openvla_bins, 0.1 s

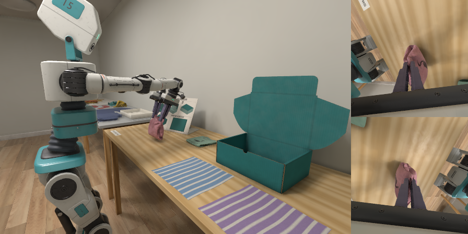R -92 18 1182, -40 91 12, -68 -21 -70, 8. L -150 -2 1262, -24 96 -17, 85 29 44, 7. Base. Camera 405, 0 -98 -20

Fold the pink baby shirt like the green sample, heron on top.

126 128 127 132 129 124 13 127 127 127 131 130 121 13 128 128 128
